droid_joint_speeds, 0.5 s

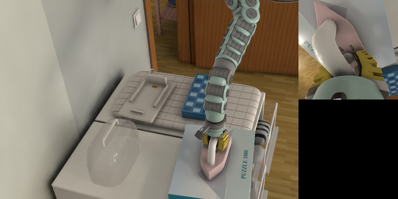R joints -92 17 27 3 -149 26 12, 529 310 172, 1 1 -100, 46 -89 0, 33. Torso joints 872. Camera 1145 1253 1329, -29 -71 -64, -89 45 -10

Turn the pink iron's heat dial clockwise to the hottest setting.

[0.33, -0.08, -0.14, 0.17, -0.02, 0.10, -0.96, 0.64, -0.001]
